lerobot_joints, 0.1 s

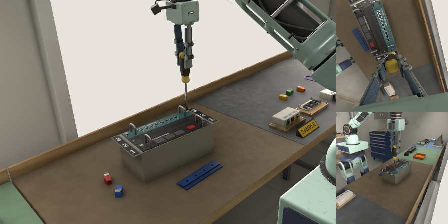R joints -12 52 -51 59 38 85 70, 638 -122 295, -1 1 -100, 98 -18 -1, 31. Torso joints 451. Base. Camera -154 602 639, 70 -57 -44, -65 -76 -6
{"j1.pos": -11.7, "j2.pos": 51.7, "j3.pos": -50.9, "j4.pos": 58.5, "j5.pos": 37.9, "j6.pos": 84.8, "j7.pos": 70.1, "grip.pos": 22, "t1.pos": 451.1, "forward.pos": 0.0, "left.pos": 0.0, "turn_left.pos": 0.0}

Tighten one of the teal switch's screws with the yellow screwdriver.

{"j1.pos": -10.6, "j2.pos": 49.9, "j3.pos": -47.0, "j4.pos": 59.3, "j5.pos": 34.5, "j6.pos": 83.4, "j7.pos": 42.5, "grip.pos": 0, "t1.pos": 451.3, "forward.pos": 0.2, "left.pos": 0.0, "turn_left.pos": 0.0}
